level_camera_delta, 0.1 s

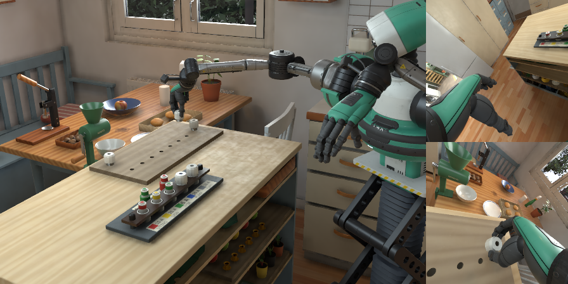R -149 636 1880, 0 100 1, -47 -1 88, 30, tips 15 22 124, 24 67 125, 7 69 125, -10 40 59, -21 40 54. L 275 449 1046, 0 100 0, 87 0 50, 96, tips 15 12 123, 21 -106 124, 4 -106 125, -13 -107 122, -28 -104 102. Base. Camera 747, -1 38 93, 100 2 0

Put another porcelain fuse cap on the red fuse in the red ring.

R513486456500481499485t502517496i499491498m500492498r500501498l500501498 L500500500 B500500500
